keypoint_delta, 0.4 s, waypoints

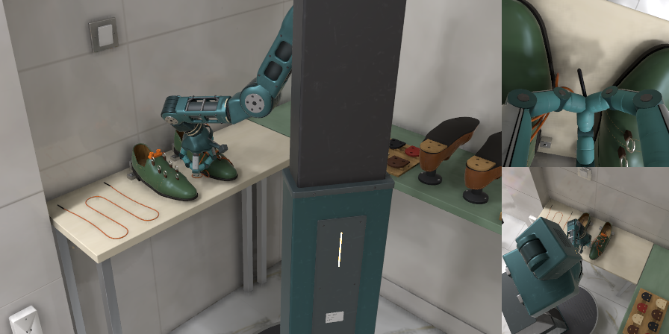R -174 894 1555, -7 99 10, -87 -2 -49, 0, tips 0 -7 137, 7 4 137, -6 4 136. Base. Camera 934, -1 49 87, 100 1 0

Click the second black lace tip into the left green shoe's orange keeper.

R523478492450447614438437623t500507495i491495493m507496494 B500500500
